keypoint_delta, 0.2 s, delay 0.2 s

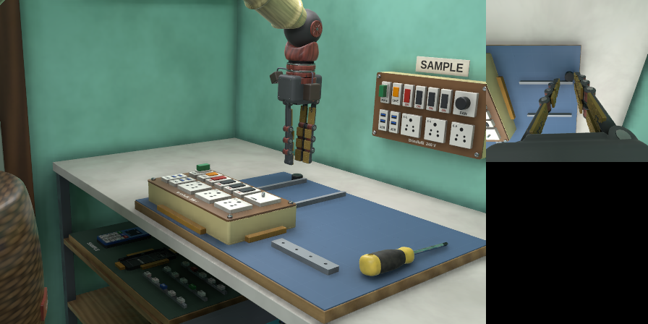R 127 296 1233, -1 100 0, 77 1 63, 32. Camera 380, 1 25 97, 100 -2 0

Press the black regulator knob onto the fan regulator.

R503500503502500503504499500
